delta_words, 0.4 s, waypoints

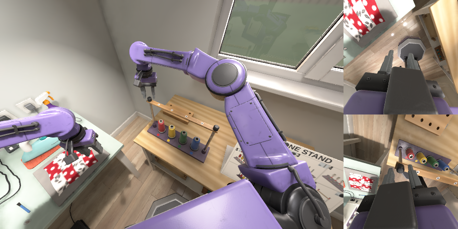R -120 396 478, 0 100 0, 100 0 -2, 40. L -332 472 202, 0 100 0, 97 0 23, 40. Base. Camera 697, 0 76 65, 100 0 0

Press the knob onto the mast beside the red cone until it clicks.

R right 60 up 50 away 20 ccw 1 L right 1 up 1 tipaway 0 B500500500
